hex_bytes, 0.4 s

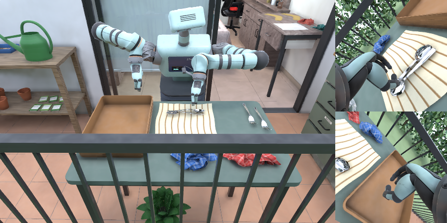R -140 496 862, 1 99 13, -3 13 -99, 7, tips 15 25 91, 15 54 92, 6 36 62. L 112 585 862, -6 100 0, 13 1 99, 9, tips 14 -24 90, 15 -55 92, 5 -37 62. Base. Camera 1468, -1 59 81, 100 2 0

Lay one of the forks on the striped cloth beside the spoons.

8048007FF800800800E668008008008008008008008008005D48197567CC7B4B45E33800800800800800800800800800800800800
